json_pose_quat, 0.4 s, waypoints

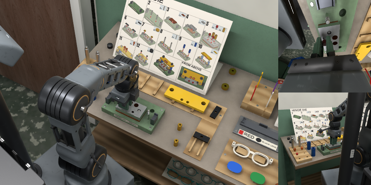R 321 71 79, -1 0 -100, 98 22 0, 12. Base. Camera -248 -487 1152, 47 41 -78, 67 -74 1
{"arm": {"position": [0.321, 0.071, 0.079], "rotation": [0.003, -0.624, -0.782, 0.000], "gripper": 0.012}, "base": [0.000, 0.000, 0.000]}

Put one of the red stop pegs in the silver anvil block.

{"arm": {"position": [0.320, 0.071, 0.069], "gripper": 0.000}, "base": [0.000, 0.000, -0.001]}
